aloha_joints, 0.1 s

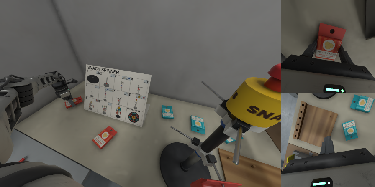R joints 111 67 -124 75 -56 89 -119, 416 -414 163, -21 37 -91, 87 50 0, 0. L joints 68 63 -95 27 -70 70 -71, 404 657 18, 4 -3 -100, -52 -86 0, 69. Torso joints 440. Base. Head 20 40. Camera 120 29 503, 72 26 -64, 34 -94 0
[1.195, 1.097, -1.652, 0.470, -1.214, 1.217, -1.232, 0.63, 1.930, 1.174, -2.167, 1.302, -0.973, 1.560, -2.073, 0.00, 0.440, 0.000, 0.000, 0.000, 0.348, 0.700]

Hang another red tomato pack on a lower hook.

[1.256, 1.183, -1.661, 0.614, -1.256, 1.230, -1.166, 0.54, 1.931, 1.175, -2.167, 1.303, -0.974, 1.560, -2.072, 0.00, 0.440, 0.000, 0.000, 0.000, 0.347, 0.699]
